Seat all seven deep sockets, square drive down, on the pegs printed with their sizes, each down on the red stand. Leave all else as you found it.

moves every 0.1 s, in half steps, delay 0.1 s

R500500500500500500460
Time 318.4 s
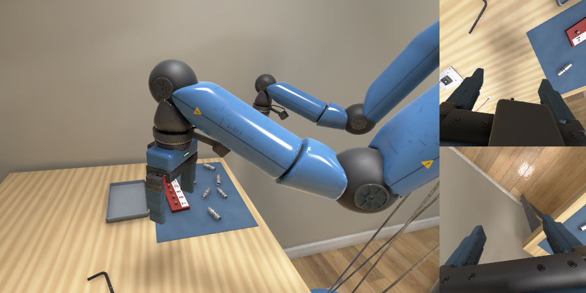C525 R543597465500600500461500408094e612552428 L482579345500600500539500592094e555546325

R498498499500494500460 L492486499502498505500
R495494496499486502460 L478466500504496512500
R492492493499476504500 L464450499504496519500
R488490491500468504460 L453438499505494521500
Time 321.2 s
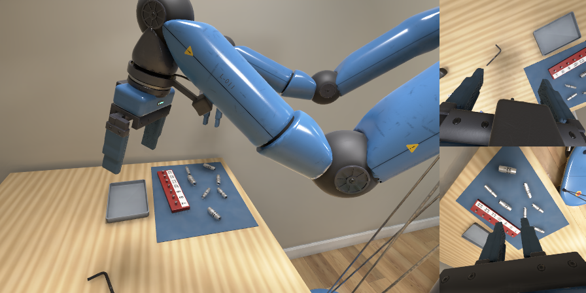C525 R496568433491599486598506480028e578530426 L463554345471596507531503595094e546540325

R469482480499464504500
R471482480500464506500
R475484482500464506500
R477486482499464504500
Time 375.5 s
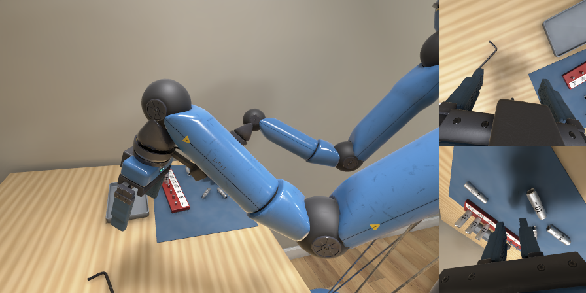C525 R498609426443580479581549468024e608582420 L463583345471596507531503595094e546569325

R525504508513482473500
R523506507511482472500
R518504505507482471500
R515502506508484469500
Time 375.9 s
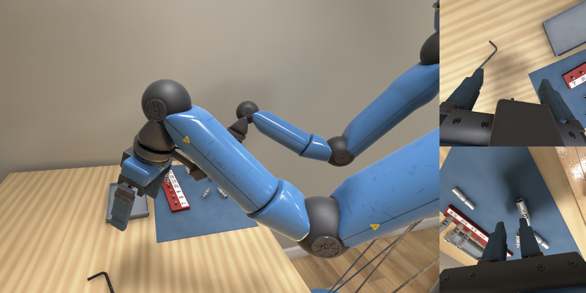C525 R504610428464591480593533485024e601578421 L463583345471596507531503595094e546569325

R512502502506486468500
R510502502503486469500
R507502503500486468500
R506502502500488468500
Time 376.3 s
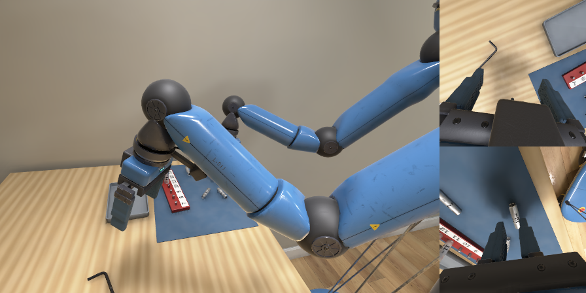C525 R506611428489597480599511496024e591571423 L463583345471596507531503595094e546569325

R504500500498492471500
R504500500498496478500
R502500501500498489500
hold
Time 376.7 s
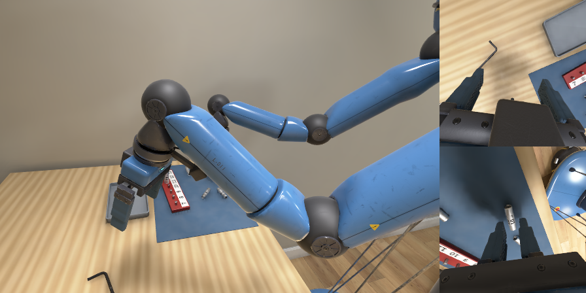C525 R507611429509597479600491502024e580562425 L463584345471596507531503595094e546569325

R500498500500500500500
hold
hold
R499510502492502499500
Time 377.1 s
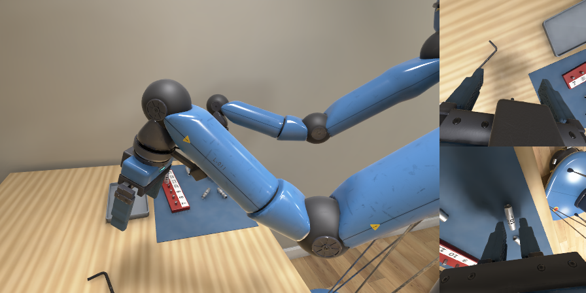C525 R507611429509597479600491502024e579561425 L463583345471596507531503595094e546569325

R499522502486502499500
R500528500487502499500
R500526500491502501500
R500516500
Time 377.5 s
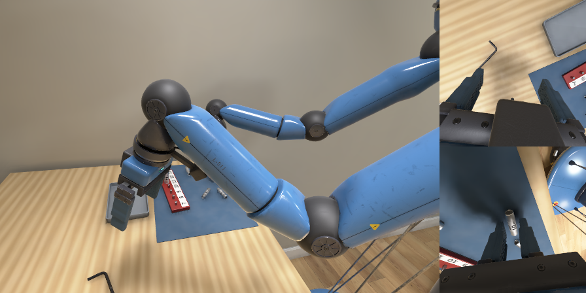C525 R507616429510595471600490501024e579560427 L463583345471596507531503595094e546569325

R500504500497500501500
R501500498
R500500500500500500476
hold
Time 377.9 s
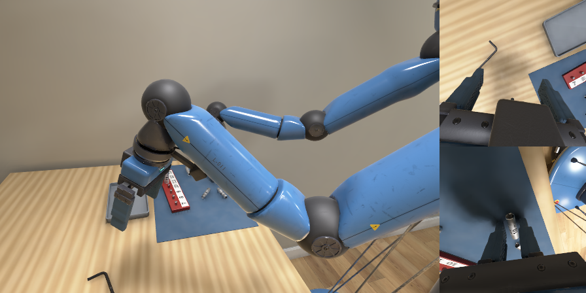C525 R507617429509595469600491501024e579560428 L463583345471596507531503595094e546569325

hold
hold
hold
hold
R499486497505496504500
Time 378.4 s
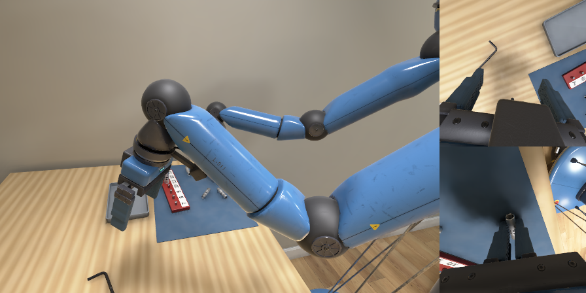C525 R507617429509595469600491501013e579560428 L463583345471596507531503595094e546569325

R495476496509490510500
R491476495513486516500
R490480494518482520500
R488482491522478521500
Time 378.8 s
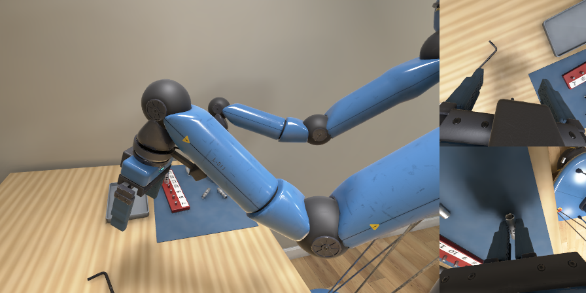C525 R505613428503597477600499509013e581563425 L463583345471596507531503595094e546569325

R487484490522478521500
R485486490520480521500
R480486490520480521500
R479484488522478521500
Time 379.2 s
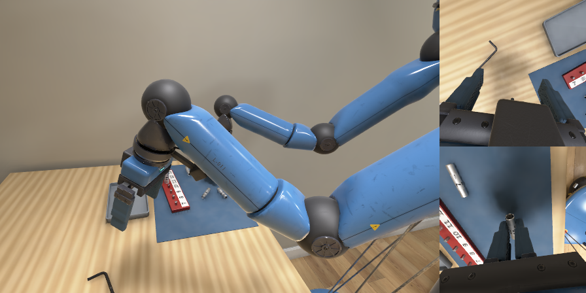C525 R502610426489599493596512526013e585568420 L463583345471596507531503595094e546569325

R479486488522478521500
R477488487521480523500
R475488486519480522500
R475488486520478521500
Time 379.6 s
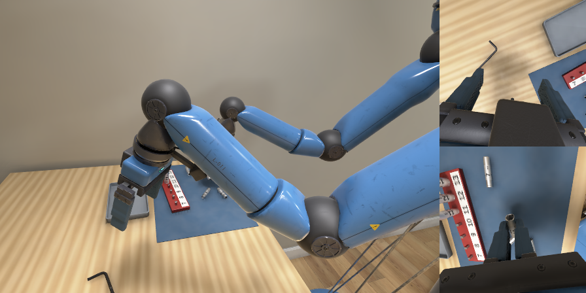C525 R497607423473596506587522544013e589571415 L463583345471596507531503595094e546569325

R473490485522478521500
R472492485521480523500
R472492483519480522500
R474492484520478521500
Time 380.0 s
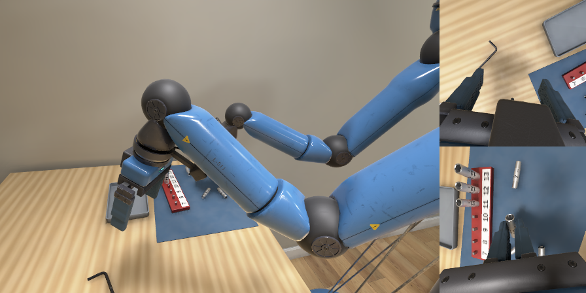C525 R491605420456589515575527561013e593574412 L463583345471596507531503595094e546569325

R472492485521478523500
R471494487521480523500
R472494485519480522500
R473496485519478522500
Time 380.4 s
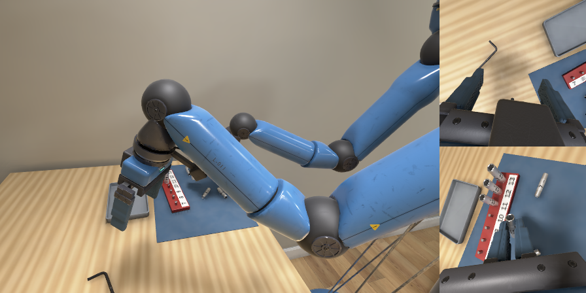C525 R484603416440577519559527576013e597576409 L463583345471596507531503595094e546569325

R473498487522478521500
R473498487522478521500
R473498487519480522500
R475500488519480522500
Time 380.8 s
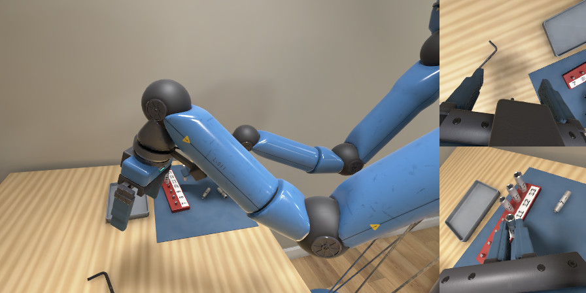C525 R478603414425563519541522588013e600578408 L463583345471596507531503595094e546569325

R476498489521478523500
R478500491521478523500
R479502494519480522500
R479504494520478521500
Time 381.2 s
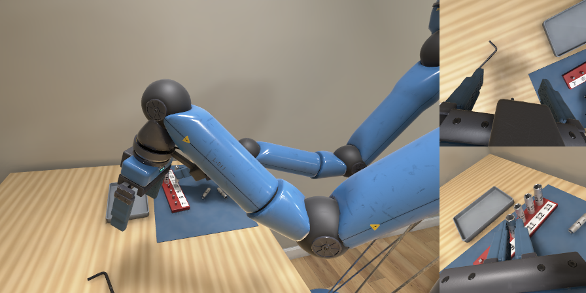C525 R473603411413547515523512596013e603580408 L463583345471596507531503595094e546569325

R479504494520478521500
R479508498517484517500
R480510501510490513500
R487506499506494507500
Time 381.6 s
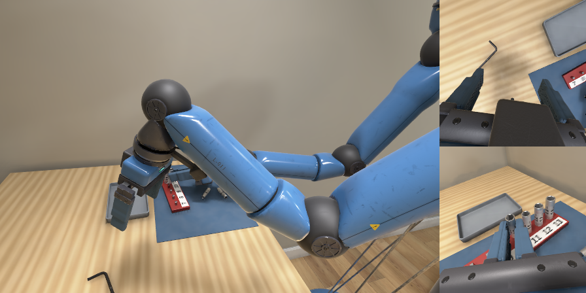C525 R468605411406533508509501600013e603580409 L463583345471596507531503595094e546569325

hold
hold
hold
hold
R500500500499500497500
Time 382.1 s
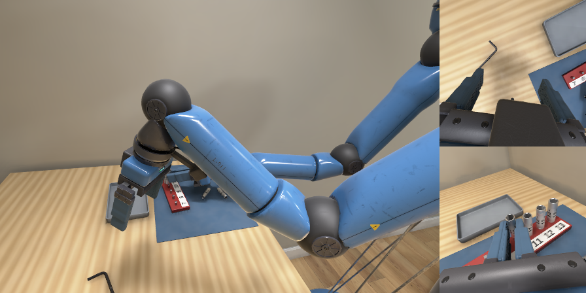C525 R467605410405531507507500600013e602579410 L463583345471596507531503595094e546569325

R499500502499500487500
R499500502498500478500
R501502498498500484500
hold
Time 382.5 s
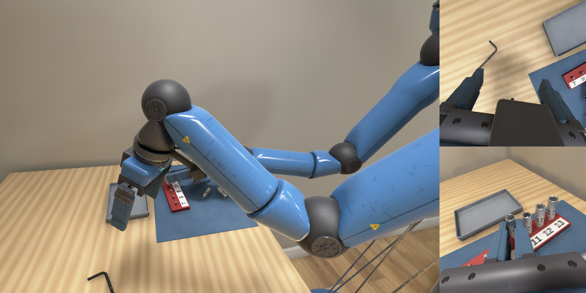C525 R466606411409541507507500600013e600578410 L463583345471596507531503595094e546569325

R501504498
R500504500
R500506500
R500506500
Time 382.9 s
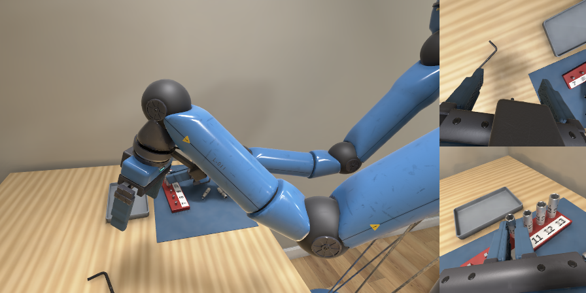C525 R467607410409541506507500600013e600578410 L463583345471596507531503595094e546569325

R502508501
R500512500
hold
R500500500
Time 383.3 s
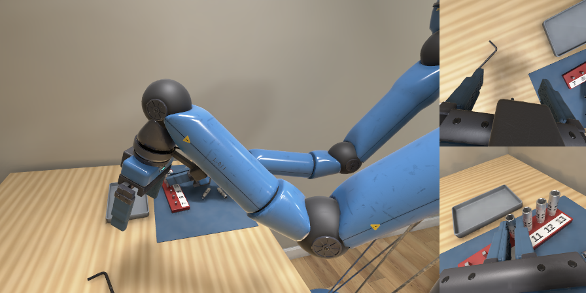C525 R467609411409541506507500600013e600578410 L463583345471596507531503595094e546569325

R500498500500500500500
hold
hold
R500502500
R500504500
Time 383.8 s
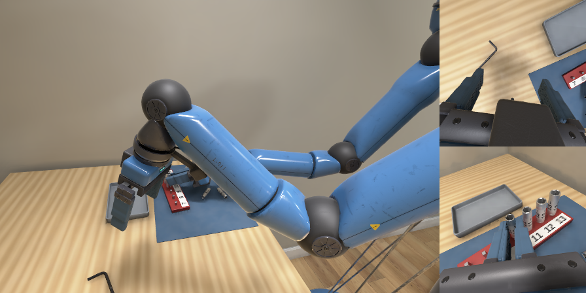C525 R467609411409542506507500600013e600578410 L463583345471596507531503595094e546569325

R500506500
R500506500500500500510
R500504500500500500506
hold
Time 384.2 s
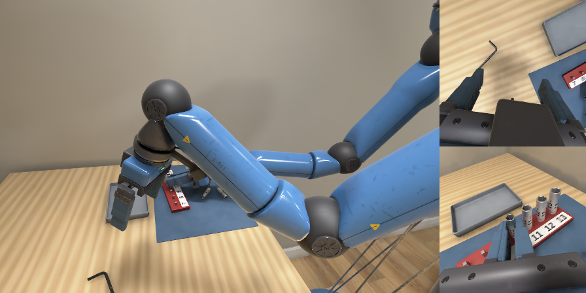C525 R467610411409541506507500600013e599578410 L463583345471596507531503595094e546569325

hold
hold
hold
hold
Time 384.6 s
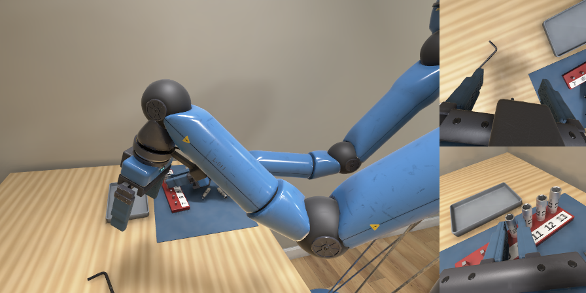C525 R466610411409542506507500600019e599578410 L463584345471596507531503595094e546569325

hold
hold
R526492499499500497500
R550484498498502495504
R555486498493510484500
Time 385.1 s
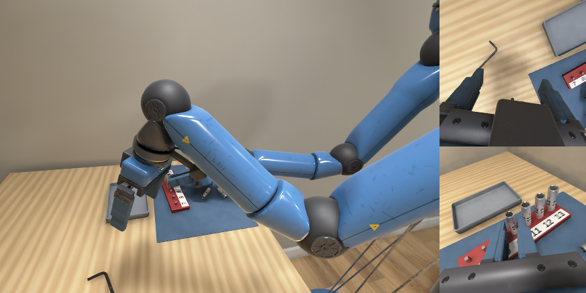C525 R470609410410543506507501600019e602579410 L463584345471596507531502595094e546569325

R546490498489516474500
R539494500486518471500
R537498499486518469500
R537498499486518469500
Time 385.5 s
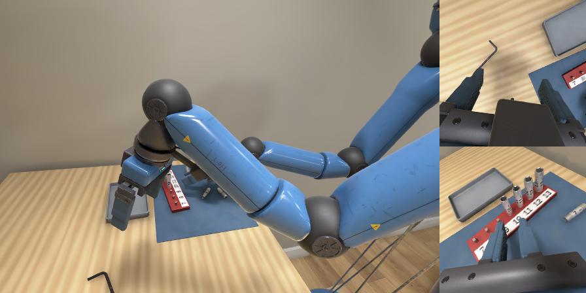C525 R480607410420559511519507598023e607581409 L463583345471596507531503595094e546569325

R539498500486518469500
R540498501486518469500
R540500501485520466500
R539502500485520466500
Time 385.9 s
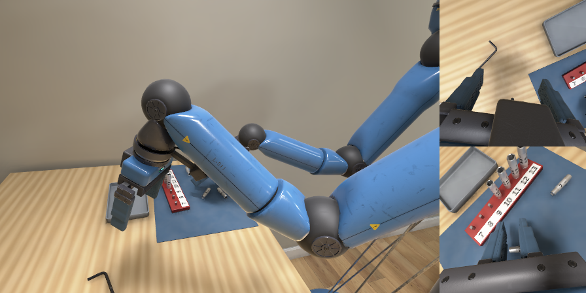C525 R489607410438577514534511593023e604580408 L463583345471596507531503595094e546569325

R537502499487518467500
R537502499486518469500
R536502501486520469500
R536504501485520466500
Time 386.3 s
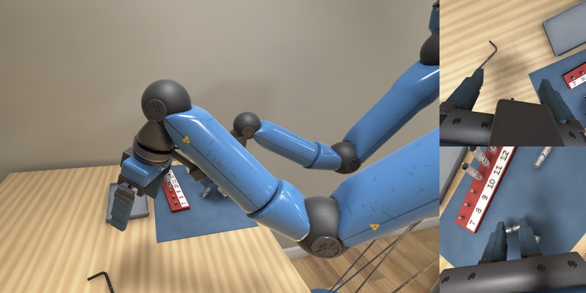C525 R497608410460591512550511586023e598577408 L463583345471596507531503595094e546569325

R534504500485518466500
R530502499486518469500
R528504500486518469500
R525504501486518469500
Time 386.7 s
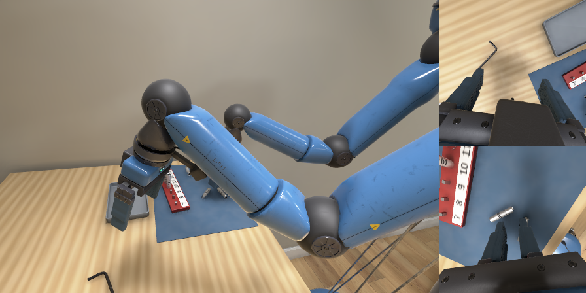C525 R505609410484599505564506577023e592573409 L463583345471596507531503595094e546569325

R522504500486518469500
R520504499484518468500
R515504499486518469500
R511504500489514474500
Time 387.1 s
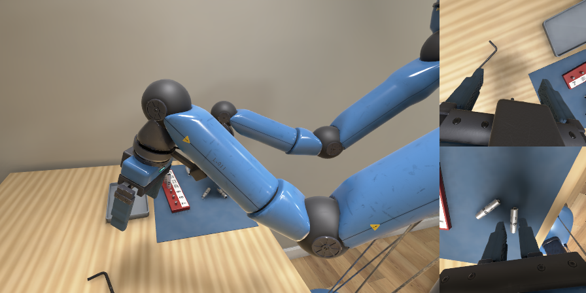C525 R509610410508599495574497567023e584567412 L463583345471596507531503595094e546569325

R508504501490510481500
R504502500495506490500
R502498501499502497500
hold
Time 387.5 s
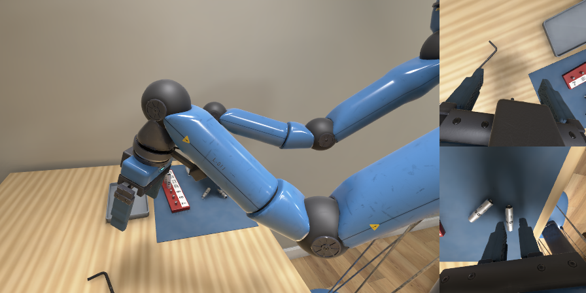C525 R510611410520597488578492562023e579562414 L463583345471596507531503595094e546569325

R500500500
hold
R499504497498506499500
R499508497495512496500
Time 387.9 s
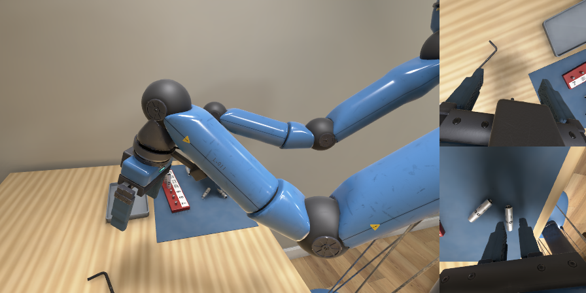C525 R510611410520597488578492562023e579562414 L463583345471596507531503595094e546569325

R498514499490518494500
R496518499490522494500
R498522499493516495500
R500522500495508496500
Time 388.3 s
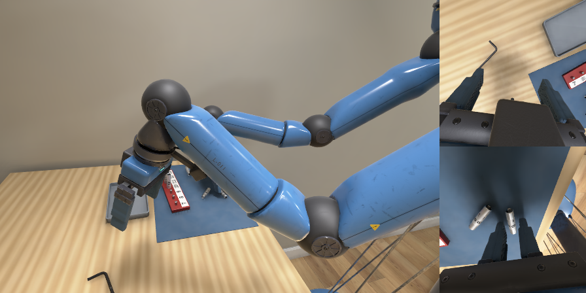C525 R510615409522595479585492551023e577560416 L463583345471596507531503595094e546569325

R500512500498504499500
hold
hold
R500500500500500500477
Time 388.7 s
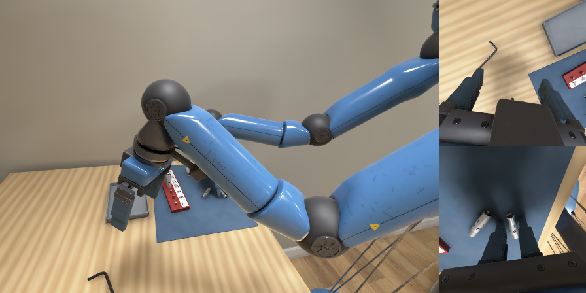C525 R510617409522595477587492549023e577560417 L463583345471596507531503595094e546569325

hold
hold
hold
hold
hold
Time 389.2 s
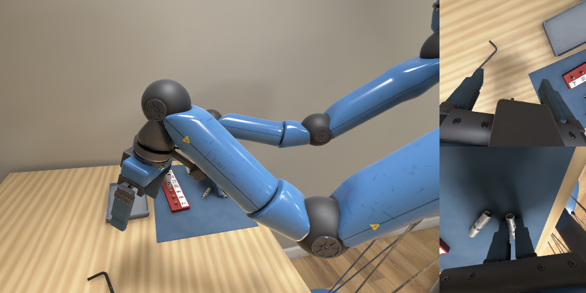C525 R510617409522595477587492549012e577559417 L463583345471596507531503595094e546569325

hold
hold
R498486499502496505500
R494474498508492514500
R491474496511488521500
